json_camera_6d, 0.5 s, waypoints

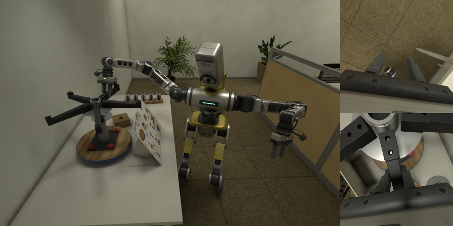R -404 -113 1180, -10 98 19, -97 -14 21, 26. L 554 220 948, -9 97 25, -90 3 -43, 52. Base. Camera 839, 1 -86 -51
{"right": {"position": [-0.404, -0.113, 1.180], "rotation": [-0.231, 0.164, -0.959, -0.968, -0.135, 0.210], "gripper": 0.026}, "left": {"position": [0.554, 0.220, 0.948], "rotation": [0.424, 0.260, -0.867, -0.901, 0.027, -0.433], "gripper": 0.052}, "base": [0.000, 0.000, 0.000]}

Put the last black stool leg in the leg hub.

{"right": {"position": [-0.403, -0.109, 1.182], "rotation": [-0.231, 0.164, -0.959, -0.968, -0.134, 0.210], "gripper": 0.048}, "left": {"position": [0.554, 0.220, 0.948], "rotation": [0.424, 0.260, -0.867, -0.901, 0.027, -0.433], "gripper": 0.052}, "base": [0.000, 0.000, 0.000]}
